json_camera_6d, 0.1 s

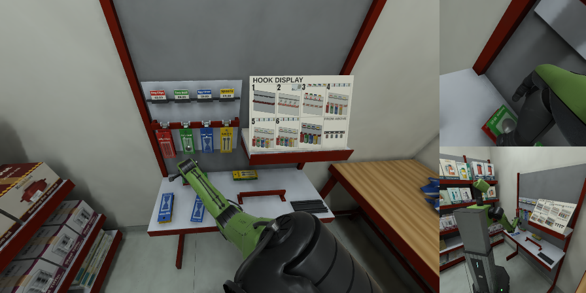R -205 169 841, -2 70 71, -46 -64 61, 40, tips 15 9 124, 15 84 126, 7 43 74, -10 40 66. Base. Head -44 38. Camera 732, 0 -79 -62
{"arm": {"position": [-0.205, 0.169, 0.841], "rotation": [-0.887, 0.314, -0.338, -0.461, -0.640, 0.615], "gripper": 0.040, "thumb": [0.015, 0.009, 0.124], "index": [0.015, 0.084, 0.126], "middle": [0.007, 0.043, 0.074], "ring": [-0.010, 0.040, 0.066]}, "base": [0.000, 0.000, 0.000], "head": [-0.775, 0.664]}

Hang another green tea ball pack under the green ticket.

{"arm": {"position": [-0.181, 0.164, 0.849], "rotation": [-0.948, 0.190, -0.254, -0.316, -0.616, 0.721], "gripper": 0.040, "thumb": [0.015, 0.009, 0.124], "index": [0.015, 0.084, 0.126], "middle": [0.007, 0.043, 0.075], "ring": [-0.010, 0.041, 0.065]}, "base": [0.000, 0.000, 0.000], "head": [-0.774, 0.665]}
